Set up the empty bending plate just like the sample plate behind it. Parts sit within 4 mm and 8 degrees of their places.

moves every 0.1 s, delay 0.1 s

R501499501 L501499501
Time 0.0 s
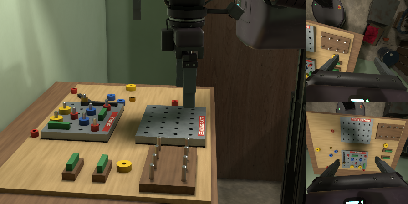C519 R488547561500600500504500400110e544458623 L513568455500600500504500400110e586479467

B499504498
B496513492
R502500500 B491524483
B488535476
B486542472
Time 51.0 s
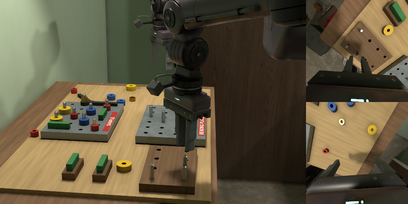C519 R507604646500600500461500592110e569506676 L517609487500600500447500585024e554518428

hold
hold
L501500500
L501503501
L501509501
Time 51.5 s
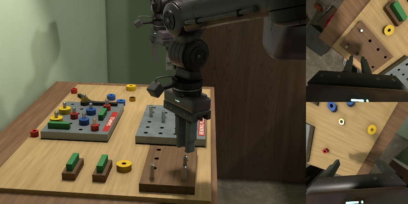C519 R507604646500600500461500592110e569506676 L517610487500600500447500585024e554518428

L501515501
L501519500
L501518500
L502514500
L501509500
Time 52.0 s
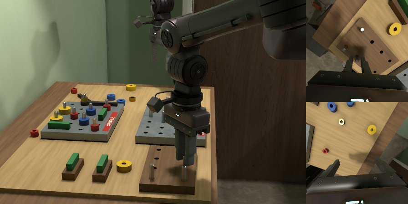C519 R507604646500600500461500592110e569506676 L517618487500600500446500584024e551519429

L501503500
hold
L501499500501500500476
hold
hold
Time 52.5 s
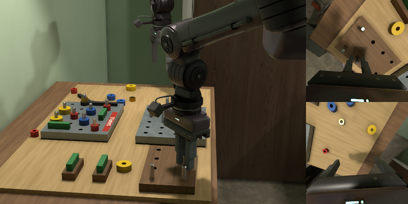C519 R507604646500600500461500592110e569506676 L517620487500600500447500585024e551520429

hold
hold
hold
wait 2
L501498500
L501492500
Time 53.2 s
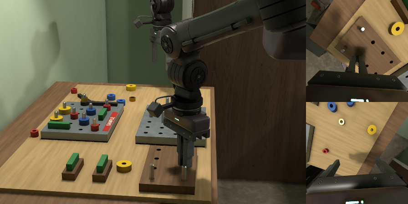C519 R507604646500600500461500592110e569506676 L517620487500600501447500585009e551520429

L501485500
L501477500
L501473503
L501478514
L500486528
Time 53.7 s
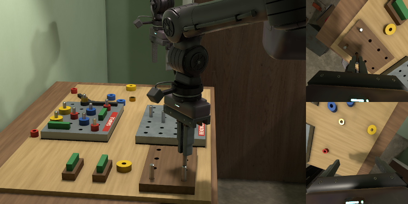C519 R507604646500600500461500592110e569506676 L517611488500600501447499585009e553519428

L499493541
L498497548
L499499550500500500500
L500500550
L500501550
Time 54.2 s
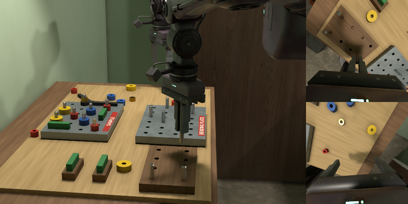C519 R507604646500600500461500592110e569506676 L516607509500600500447500585009e532513443

L499501550e465496548
L499502549e470498550
L499503548e475502548
L500505541e482505542
L500506533e488504535
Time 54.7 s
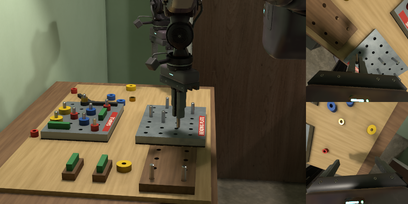C519 R507604646500600500461500592110e569506676 L515609537500600500447500585009e515512469

L500508518e493506519
L500508506
hold
L501502498
hold
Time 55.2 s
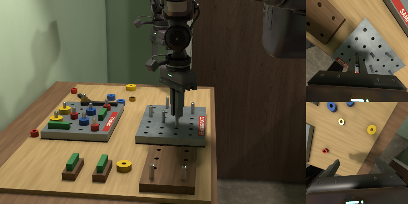C519 R507604646500600500461500592110e569506676 L515612547500600500447500584009e511514479

hold
L501501500
L501503499
L501507498
L501511498
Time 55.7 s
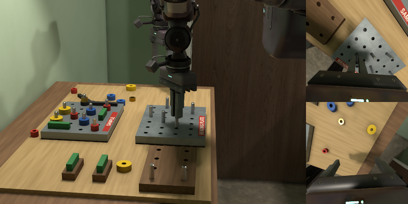C519 R507604647500600500461500592110e569506676 L515613547500600500447500585009e511515479

L501512499
L501511499
L501506499
L501502499
hold
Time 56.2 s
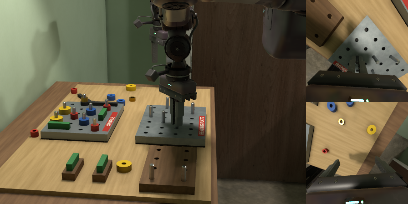C519 R507604646500600500461500592110e569506676 L515619547500600500447500585009e510518480

hold
L501500499500500500512
hold
hold
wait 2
L501499499
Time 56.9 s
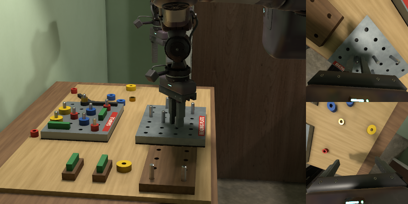C519 R507604646500600500461500592110e569506676 L515619547500600500447500585021e510518480

L501495499
L501489499
L501481498
L500472495e504481493
L497471485e509469487
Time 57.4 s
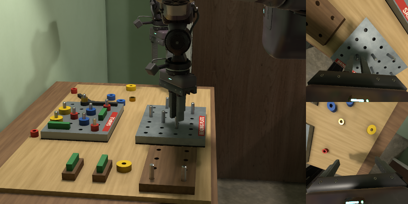C519 R507604646500600500461500592110e569506676 L515613546500600500447500585021e511516479

L494477470e514474473
L492484459500500500504e518486460
L490490452
L490495450
L490497450
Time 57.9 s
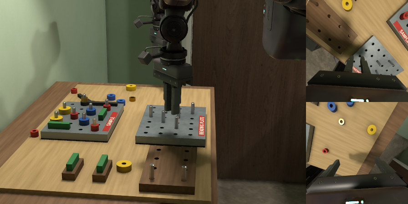C519 R507604646500600500461500592110e569506676 L510603527500600500447500585021e519506462

L489498451
L489498451e529502467
L490498450
L490498451
L490500451
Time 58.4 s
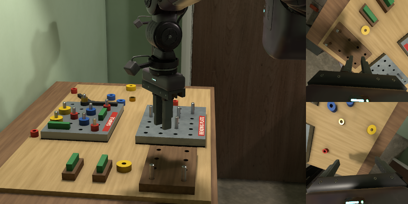C519 R507604646500600500461500592110e569506676 L504603500500600501447500585025e536508441

L489502451
L491507456
L492512466
L495514478
L499512490
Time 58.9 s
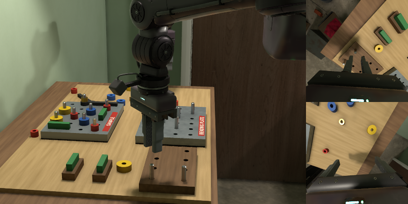C519 R507604646500600500461500592110e569506676 L498607478500600500447500585025e549514430

L501508498e496499502
Le495497503
hold
hold
L501499500
L501503500
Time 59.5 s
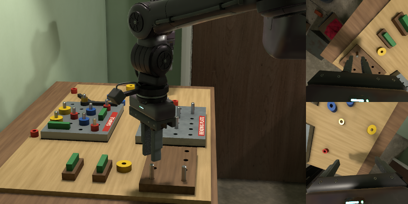C519 R507604646500600500461500592110e569506676 L498610477500600500447500585025e549515430

L501508501
L502514501
L502519501e493509503
L501519500
L501515500
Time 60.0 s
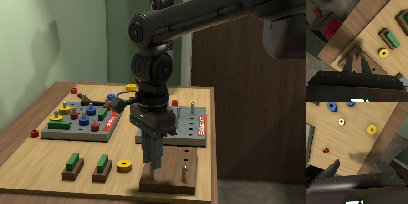C519 R507604646500600500461500592110e569506676 L498616477500600500447500585025e548517431

L501508500
hold
hold
L501499500500500500476
hold
hold
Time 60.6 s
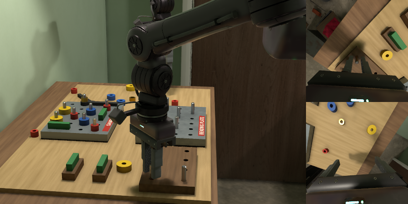C519 R507604646500600500461500592110e569506676 L498620477500600500447500585025e547518431

hold
hold
hold
L501498500
L501493500
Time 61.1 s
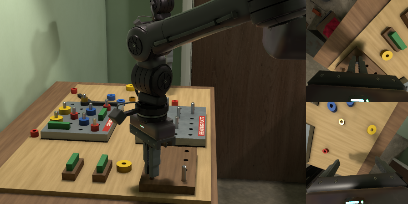C519 R507604646500600500461500592110e569506676 L498620477500600500447500585009e547518431

L501485500
L501476502
L501471507
L500475520
L499482534
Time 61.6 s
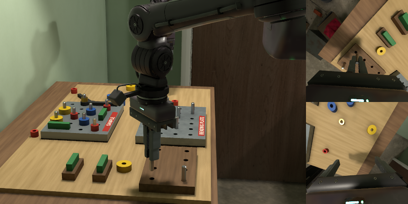C519 R507604646500600500461500592110e569506676 L498609479500600500446500584009e549516430

L499490544
L499496549
L499500550
L499501549
L499501549e467495537
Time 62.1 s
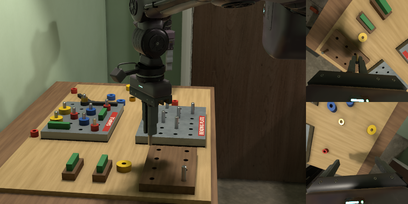C519 R507604646500600500461500592110e569506676 L497606504500600500447500585009e533512442

L499501549e469496540
L498501549e472500540
L498502549e475501541
L498503549e478501543
L499504547
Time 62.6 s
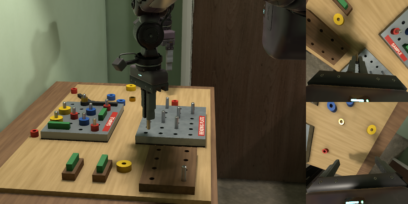C519 R507604646500600500461500592110e569506676 L496607532500600500447500585009e517511464

L499506540
L500507532
L500508518
L500508506
L501505499
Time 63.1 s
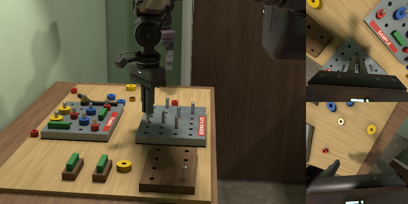C519 R507604647500600500461500592110e569507676 L495611549500600500447500585009e510514482

L501501498
hold
hold
L501501499
L501504499
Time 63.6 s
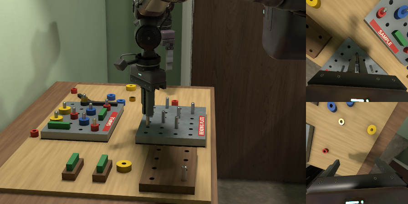C519 R507604646500600500461500592110e569507676 L495613549500600500447500585009e510515482

L501508499
L501511499
L501512499
L501511499
L501506499
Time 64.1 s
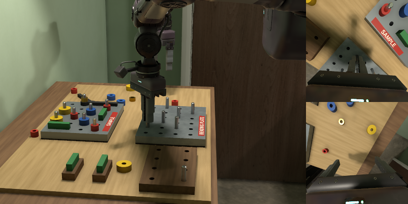C519 R507604646500600500461500592110e569507676 L495618549500600500447500585009e510518483

hold
hold
L501500499500500500511
hold
hold
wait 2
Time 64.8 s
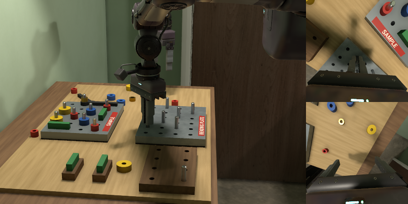C519 R507604646500600500461500592110e569507676 L495619549500600500447500585014e510519484

L501499499
L501498499
L501491499
L501482499
L502467497e503479495
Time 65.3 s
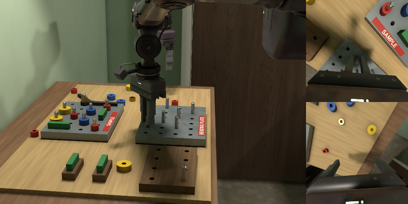C519 R507604646500600500461500592110e569507676 L495618549500600500447500585020e510518483

L503456492e507465492
L506457480e512463480
L510466467500500500504e517467471
L513479456e520478462
L515493450e521493457
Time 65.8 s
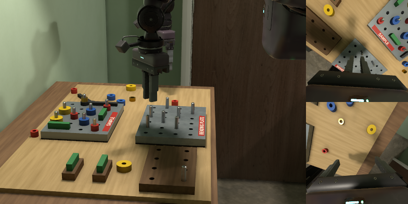C519 R507604647500600500461500592110e569506676 L497598541499600500447500585020e515502474

L515502448e523503455
L515506448e526508456
L515508448e529511458
L515508447e534512458
L515508447e537514462
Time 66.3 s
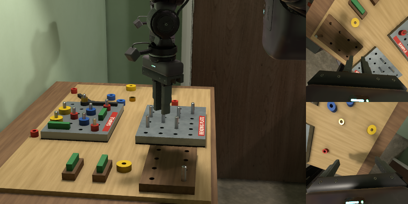C519 R507604646500600500461500592110e569506676 L505599513500600500447499585024e530503449

L515509448
L515509449
L515510450
L514511456
L512512464
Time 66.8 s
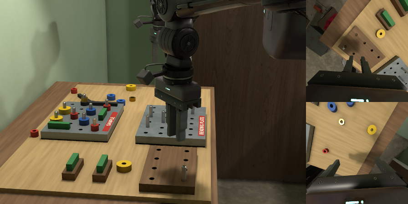C519 R507604646500600500461500592110e569506676 L512604485500600501447499585024e554514428

L507512478
L503510491
L501506498
hold
hold
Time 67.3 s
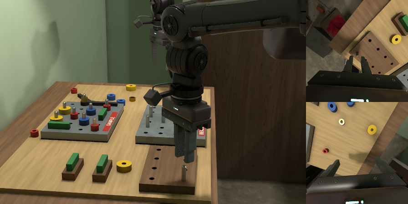C519 R507604646500600500461500592110e569506676 L515610474500600500447500585024e565522424

hold
hold
hold
L500499500
L500499501
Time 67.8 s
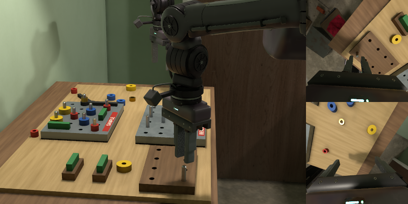C519 R507604646500600500461500592110e569506676 L515610474500600500447500585024e565521424

L500499501
hold
hold
hold
L502505500
L503512500e496503500
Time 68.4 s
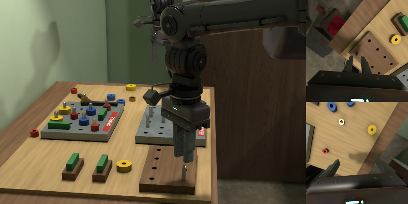C519 R507604646500600500461500592110e569506676 L515610475500600500447500585024e564521424

L502518500e495503500
L501520500e493501501
L501516500e493500501
L501511500e495501500
L501505500e497501500
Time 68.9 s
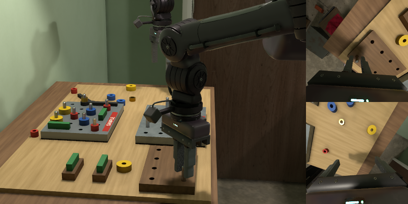C519 R507604646500600500461500592110e569507676 L515619475500600500447500585024e562522425

hold
hold
L501500500500500500476
hold
hold
hold
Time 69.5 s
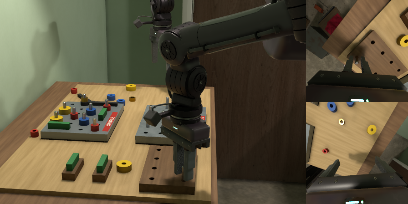C519 R507604646500600500461500592110e569507676 L515620475500600500447500584024e562523425

hold
hold
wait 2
L501498500
L501492500
L501485500
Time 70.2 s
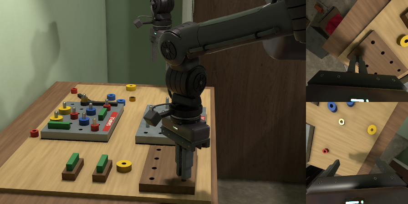C519 R507604646500600500461500592110e569507676 L515620475500600500447500585009e562523425

L501476502
L502471507
L504475521
L505483534
L506490544
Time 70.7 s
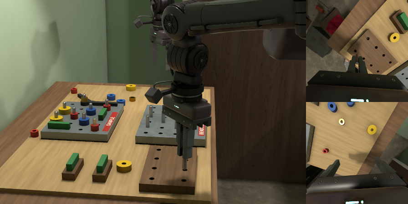C519 R507603646500600500461500592110e569506676 L516608479500600500446500584009e562521425

L507496548
L508500550
L508502550e451487533
L508502549e453488538
L508502549e456493542
